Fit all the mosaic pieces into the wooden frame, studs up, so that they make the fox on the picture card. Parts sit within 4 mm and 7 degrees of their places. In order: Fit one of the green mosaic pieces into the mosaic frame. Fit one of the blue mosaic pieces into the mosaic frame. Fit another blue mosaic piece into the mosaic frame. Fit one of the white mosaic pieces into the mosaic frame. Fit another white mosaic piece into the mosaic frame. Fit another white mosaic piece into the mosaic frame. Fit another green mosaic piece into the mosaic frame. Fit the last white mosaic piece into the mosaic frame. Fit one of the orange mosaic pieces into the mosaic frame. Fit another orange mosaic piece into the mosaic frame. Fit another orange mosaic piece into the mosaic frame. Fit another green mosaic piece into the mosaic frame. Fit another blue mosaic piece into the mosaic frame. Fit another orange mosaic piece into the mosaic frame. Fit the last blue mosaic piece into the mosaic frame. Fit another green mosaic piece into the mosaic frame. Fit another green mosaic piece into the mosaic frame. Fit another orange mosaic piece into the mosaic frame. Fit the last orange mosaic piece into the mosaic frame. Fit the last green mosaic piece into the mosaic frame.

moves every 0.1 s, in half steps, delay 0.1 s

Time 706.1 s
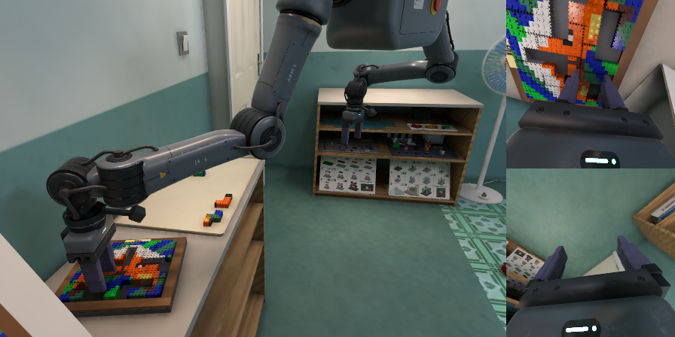C523 R605613583500600500428500431094e669534550 L425610371500600500503500400049e502549413

hold
hold
hold
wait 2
L500482500
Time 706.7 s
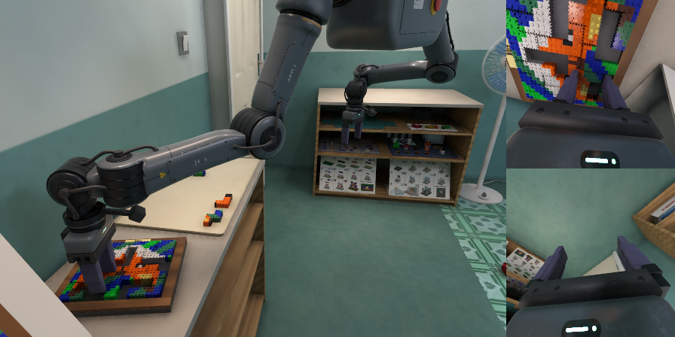C523 R605613583500600500428500431094e669534550 L425610371500600500503500400046e502549413

L501464503500500500528
L501462517
L504470535
L511484568
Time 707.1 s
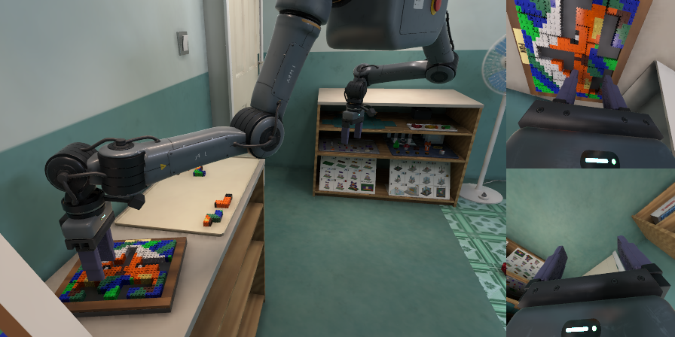C523 R605613582500600500428500431094e669534550 L425603374500600500503500400046e502550416

L518496596501502498500
L521502614501504498500
L520502619500504500500
L520500619500504500500
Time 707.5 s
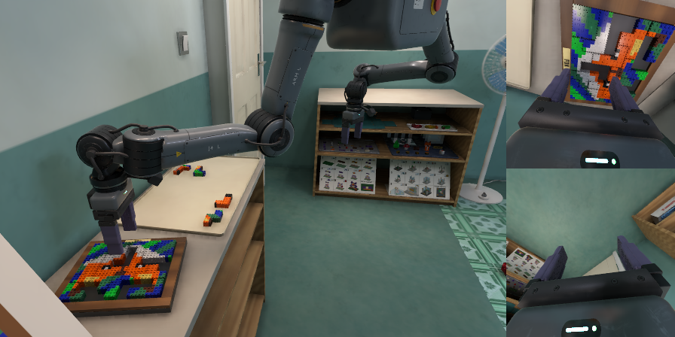C523 R605613583500600500428500431094e669534550 L429602396500600500501500400074e509553428

L518500618500504500500
L518502618
L520502619501504498500e534502533
L520500619501504498500e527500529
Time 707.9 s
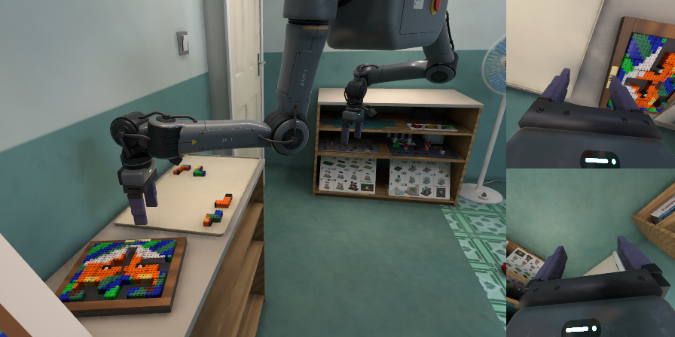C523 R605613583500600500428500431094e669534550 L433602422500600499499499400074e519556437

L519500620
L520500619500504500500
L520502619
L518500618503504499500
